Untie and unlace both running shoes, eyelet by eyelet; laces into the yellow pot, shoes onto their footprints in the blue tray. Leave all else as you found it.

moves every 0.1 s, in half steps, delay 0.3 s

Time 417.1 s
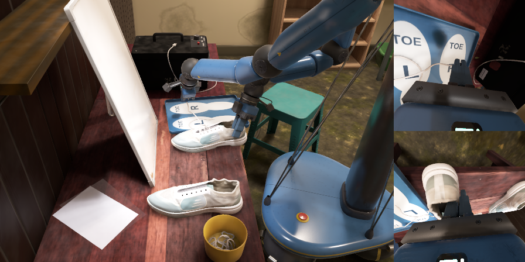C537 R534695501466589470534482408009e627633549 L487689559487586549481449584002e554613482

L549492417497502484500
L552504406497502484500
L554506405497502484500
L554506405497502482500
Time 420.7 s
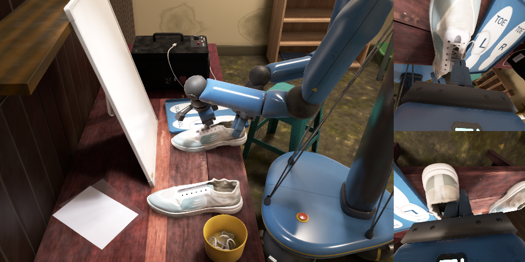C537 R534695501466589470534482408009e627633549 L511685509521587543468464588001e573629456

hold
hold
L500500500500500500510
hold
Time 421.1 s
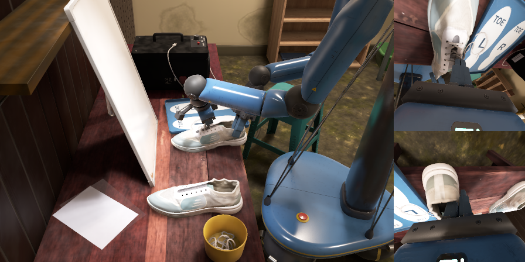C537 R534695501466589470534482408009e627633549 L511685509521587544468464588001e573629456

hold
hold
L500496500
L506480500
L517470495
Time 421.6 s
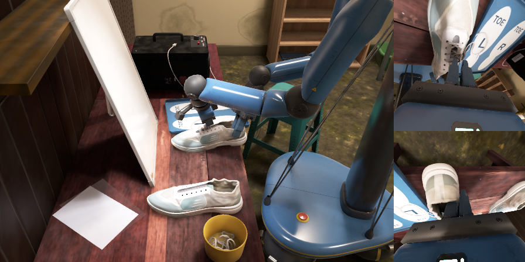C537 R534695501466589470534482408009e627633549 L511685509521587544468464588010e573629455

L540482480
L555504467
L538528474
L509538487
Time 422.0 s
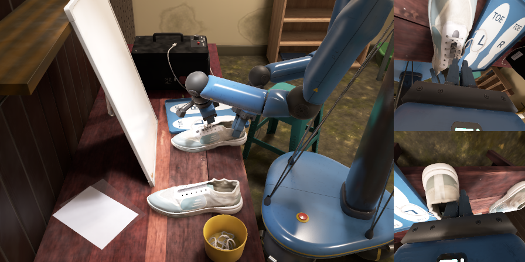C537 R534695501466589470534482408009e627633549 L514681508521587544468464588010e578631454

L487530491
L475516493
L471508494
L474508495
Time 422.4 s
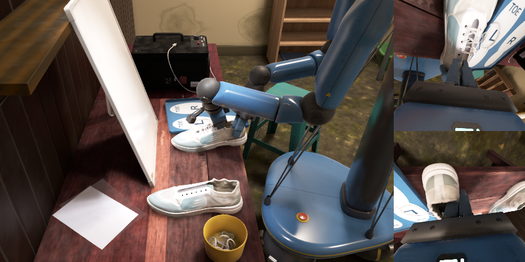C537 R534695501466589470534482408009e627633549 L520687503521587544468464588010e582632452

L485506498
L496504499
hold
hold
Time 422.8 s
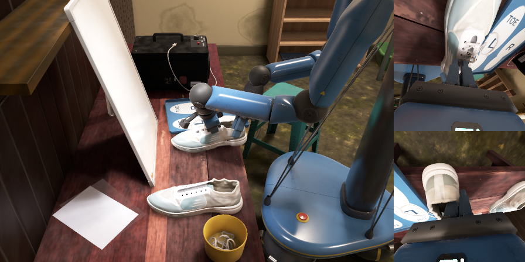C537 R534695501466589470534482408009e627633549 L514689502522587544468464588010e577631453

L500502500500500500490
hold
hold
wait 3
L499498504
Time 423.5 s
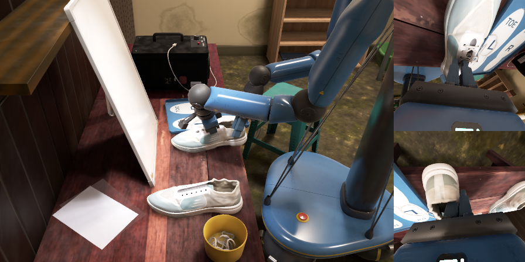C537 R534695501466589470534482408009e627633549 L514689502521587544468464588000e577631453

L493488512
L483480522
R502508499 L464482535
L455490544
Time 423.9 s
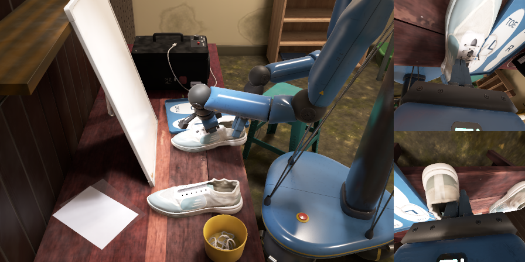C537 R534695501466589470534482408009e627633549 L514689502521587544468464588000e577630453

L459494539
L472496527
L485498513
hold
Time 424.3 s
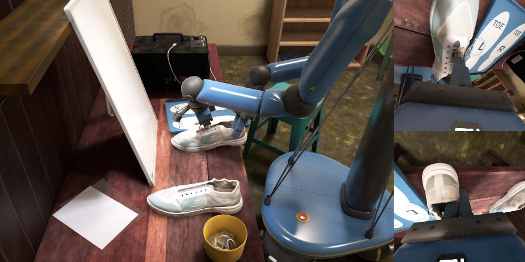C537 R534695501466589470534482408009e627633549 L505686511522587544468464588000e567627458

hold
hold
hold
hold
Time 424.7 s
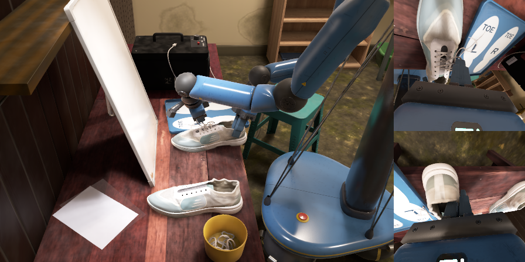C537 R534695501466589470534482408009e627633549 L504686513521587544468464588000e565626459

L500500500500500500519
hold
hold
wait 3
L500494500
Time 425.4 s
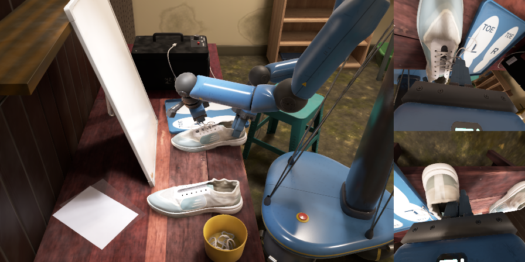C537 R534695501466589470534482408009e627633549 L504685513521587544468464588012e565626459

L501478502
L508466498
L530470487
L549482475
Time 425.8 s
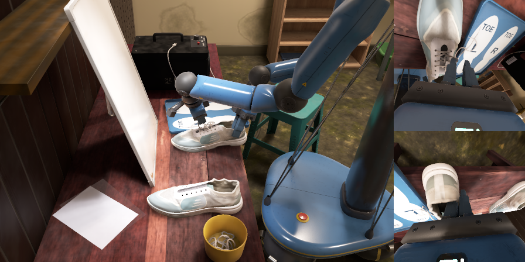C537 R534695501466589470534482408009e627633549 L504683513521587544468464588019e566626459

L561498466
L563508465
L550510473
L532508480
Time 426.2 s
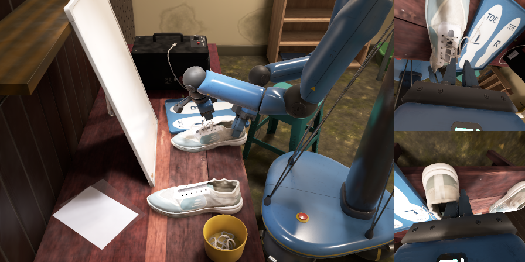C537 R534695501466589470534482408009e627633549 L513679508521588544468464588019e576630454

L514504492
L504502499
hold
hold
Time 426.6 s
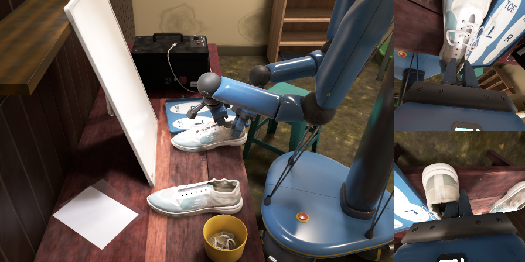C537 R534695501466589470534482408009e627633549 L521681503521587544468464588019e584632451

L498522499500500500491
L495540497
L484534496
L474520495
L469514494
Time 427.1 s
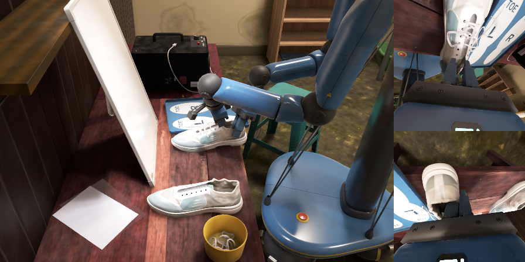C537 R534695501466589470534482408009e627633549 L521684503521587544468464588019e584632451

L471510494
L482508495
hold
L500502500
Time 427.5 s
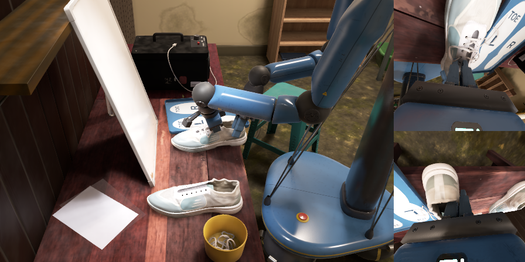C537 R534695501466589470534482408009e627633549 L515689502522587544468464588010e578631452

hold
hold
L500502500500500500490
hold
hold
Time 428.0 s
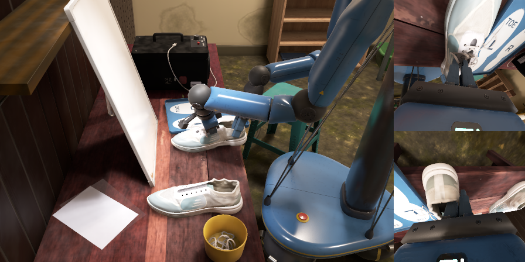C537 R534695501466589470534482408009e627633549 L514689502521587544468464588010e577631453

hold
L498490507
L494472516498500501500
L486452529499500502500
L472436541500500506500
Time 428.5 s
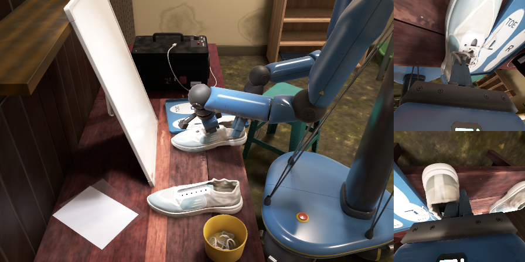C537 R534695501466589470534482408009e627633549 L514689502521587544468464588001e577631453

L463434552498500507500
L461442559498500507500
L462480557
L470536548
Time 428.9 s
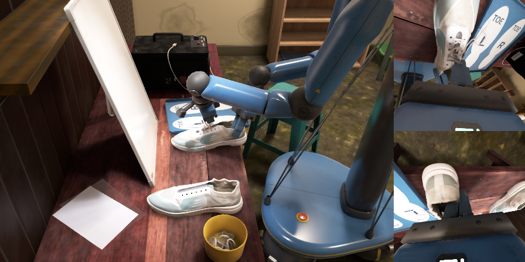C537 R534695501466589470534482408009e627633549 L510678509518589543469464588001e572629457

L479562535
L486556523502500499500
L491534513
L497514505500500500500
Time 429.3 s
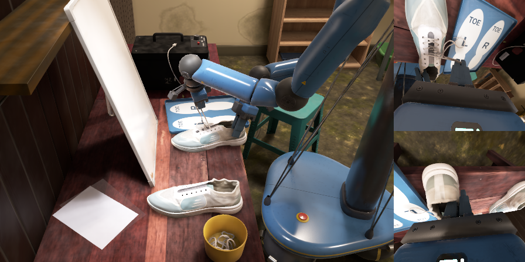C537 R534695501466589470534482408009e627633549 L502678521516589542470464588001e564625462

hold
hold
hold
L499500498500500500518
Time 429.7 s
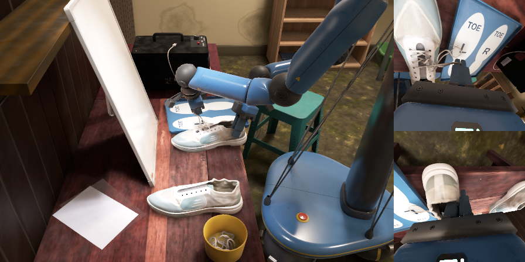C537 R534695501466589470534482408009e627633549 L501685524517589542470464588001e562624464

hold
L500500500
hold
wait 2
L505488503
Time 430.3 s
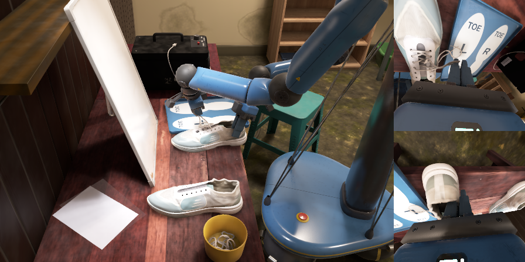C537 R534695501466589470534482408009e627633549 L501684523517589542470464588019e562624464

L514468506
L531464491501500498500
L550478458501500496500
L563494432500500494500
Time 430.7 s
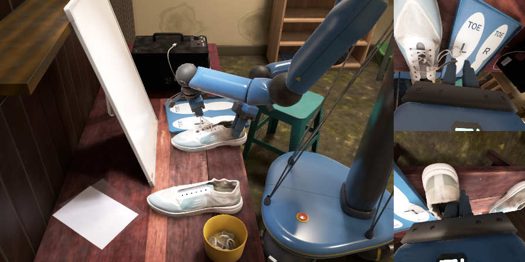C537 R534695501466589470534482408009e627633549 L502682524517589542470464588019e564625463

L565504423502500493500
L557510429
L543508446501500496500
L526506467
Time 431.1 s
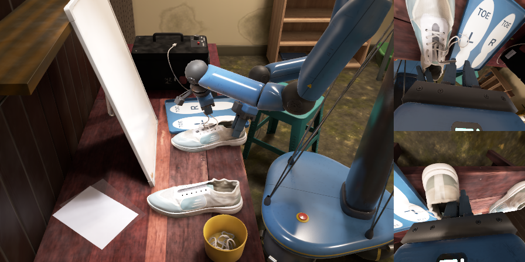C537 R534695501466589470534482408009e627633549 L515678511520588543468464588019e577630455

L509504487
hold
hold
L500500500
